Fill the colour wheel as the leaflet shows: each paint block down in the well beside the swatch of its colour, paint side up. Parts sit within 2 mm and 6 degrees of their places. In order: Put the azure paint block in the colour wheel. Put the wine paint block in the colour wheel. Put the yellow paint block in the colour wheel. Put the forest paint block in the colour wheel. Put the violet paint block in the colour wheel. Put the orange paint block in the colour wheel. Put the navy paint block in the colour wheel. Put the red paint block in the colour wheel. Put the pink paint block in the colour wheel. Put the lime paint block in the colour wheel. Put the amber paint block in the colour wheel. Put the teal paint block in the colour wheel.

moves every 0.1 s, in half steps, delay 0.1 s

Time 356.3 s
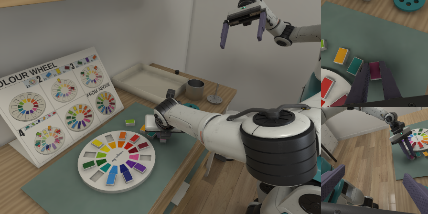C535 R578559443473552419426542552128e658566503 L509636395501584555600500499023e541548299

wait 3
L500480500
L500462500
L498456498500498500500
L495462495500492500500
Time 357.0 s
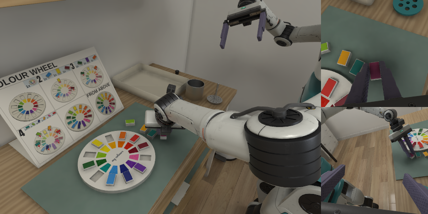C535 R578559443473552419426542552128e658566503 L508631395500584555600500500023e542546297

L492470489502482500500
L488480486502472500500
L485488482500466500500
L485496480500464500500
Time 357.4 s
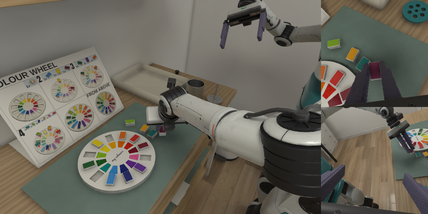C535 R578559443473552419426542552128e658566503 L506625393491583555599500516023e544544293

L482500478500464500500
L482502477500462500500
L484502476500462500500
L484500476500462500500
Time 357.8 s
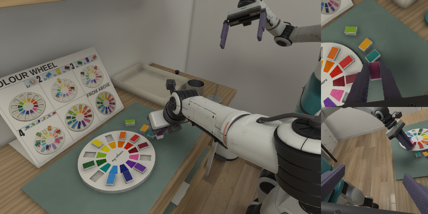C535 R578559443473552419426542552128e658566503 L502625388476583550590500543023e547543290

L484500476500462500500
L484500476500462500500
L484500476500462500500
L484500476500462500500
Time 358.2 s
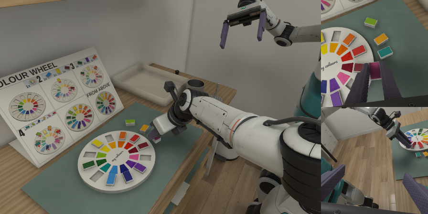C535 R578559443473552419426542552128e658566503 L499625382462583541574500567023e548543288

L484500476500462500500
L486500476500462498500
L486500474500462498500e490500514
L486500474498462500500e488496514
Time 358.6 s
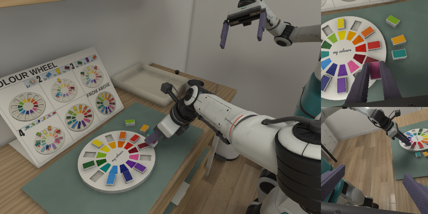C535 R578559443473552419426542552128e658566503 L496625377453583528551500586023e547544289

L488500474498462500500
L488502474500462500500
L488506474500462500500
L488510476500464500500
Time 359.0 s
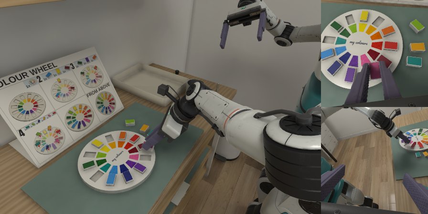C535 R578559443473552419426542552128e658566503 L493625371447583513524500597023e545544292

L491516479500470500500
L494518485500478500500
L497512492
L500504498
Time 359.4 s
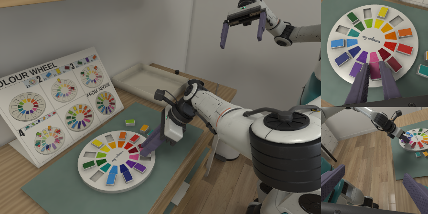C535 R578559443473552419426542552128e658566503 L491628367445583502504500600023e543546296

L500500500500500500500
L500500500
L500502500
L502512500
L502522502
L502522502
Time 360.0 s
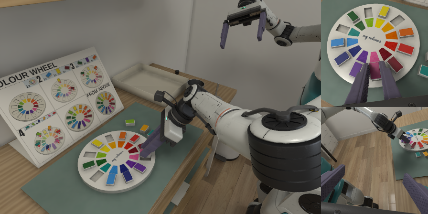C535 R578559443473552419426542552128e658566503 L491630367445583502504500600023e543547296

L500516500
L500514500
L500514500
hold
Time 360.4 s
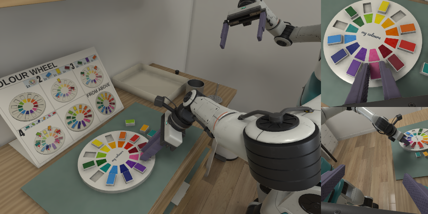C535 R578559443473552419426542552128e658566503 L491634367445583502504500600023e542548297

hold
L500504500500500500510
hold
hold
hold
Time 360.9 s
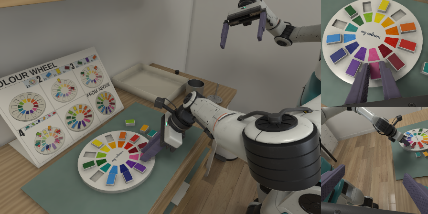C535 R578559443473552419426542552128e658566503 L491634367445583502504500600023e542549298

hold
hold
L500484500
L498470502
L496468511
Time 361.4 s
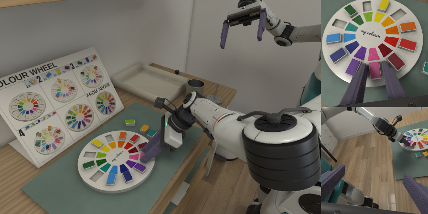C535 R578559443473552419426542552128e658566503 L491634367445583502504500600033e542548297

L491472522498498500500
L481476546498494502500
L472484567501492504500e466504568
L466492582501490504500e463508589
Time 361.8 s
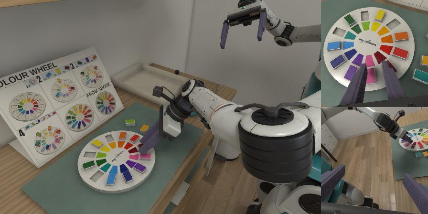C535 R578559443473552419426542552128e658566503 L489627372444583501502500600033e540548302

L463496589501490504500e467512600
L464498593501490504500
L464500593499490506500
L464504591499490506500
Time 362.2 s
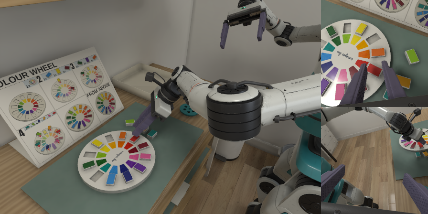C535 R578559443473552419426542552128e658566503 L481626392442581497494500600033e532550323

L465508589501490506500
L471512571501492504500
L480514550501494504500
L490510526
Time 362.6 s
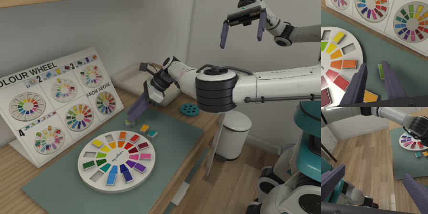C535 R578559443473552419426542552128e658566504 L473628411440580491486501599033e532554346

hold
L498500500
hold
L500504500
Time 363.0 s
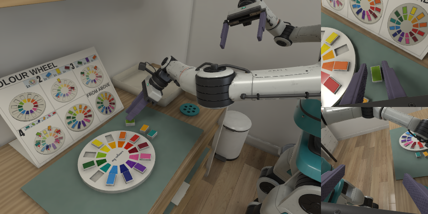C535 R578559443473552419426542552128e658566503 L472629414439579491485500599033e533555351

L500516498500496500500
L500530498500492500500
L500534500
L500526500
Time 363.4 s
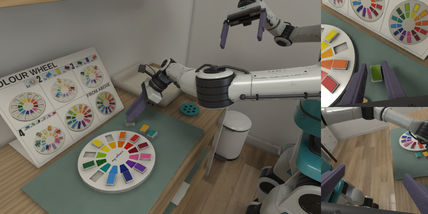C535 R578559443473552419426542552128e658566503 L472632414440579489482500598033e534557353

L500514500
hold
hold
L500498500500500500467
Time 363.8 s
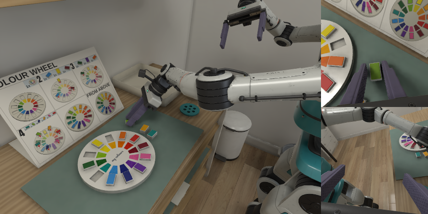C535 R578559443473552419426542552128e658566503 L472636414439579489482500598033e535559354

hold
L500500500
hold
hold
hold
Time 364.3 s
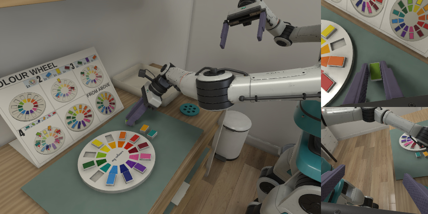C535 R578559443473552419426542552128e658566504 L472636414439579489482500598023e535559353

hold
hold
L500480500
L500462498
L494456491500502500500
